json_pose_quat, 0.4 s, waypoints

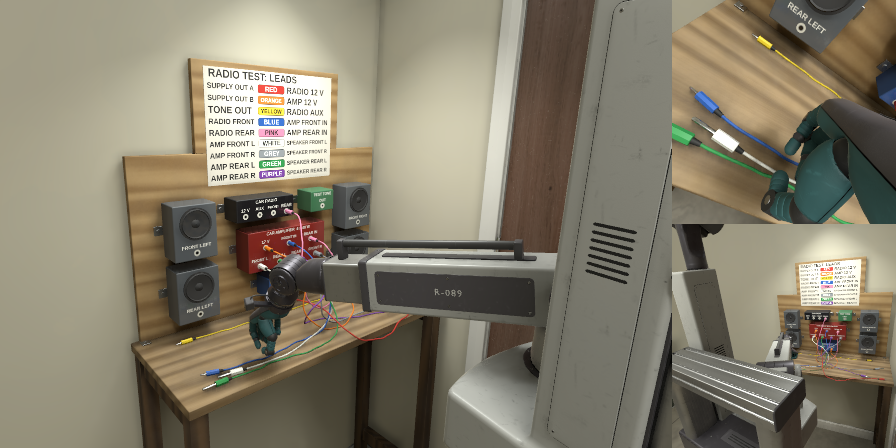R 593 308 887, -14 6 -99, 99 5 -14, 6, tips 18 30 104, 18 65 105, 6 36 87, -9 32 78, -18 32 70. Base. Camera -273 644 1419, 83 -50 -24, -51 -86 2
{"arm": {"position": [0.593, 0.308, 0.887], "rotation": [0.072, -0.689, -0.721, 0.027], "gripper": 0.006, "thumb": [0.018, 0.030, 0.104], "index": [0.018, 0.065, 0.105], "middle": [0.006, 0.036, 0.087], "ring": [-0.009, 0.032, 0.078], "little": [-0.018, 0.032, 0.070]}, "base": [0.000, 0.000, 0.000]}

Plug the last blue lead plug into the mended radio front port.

{"arm": {"position": [0.604, 0.369, 0.898], "rotation": [0.103, -0.822, -0.553, -0.089], "thumb": [0.017, 0.030, 0.104]}}
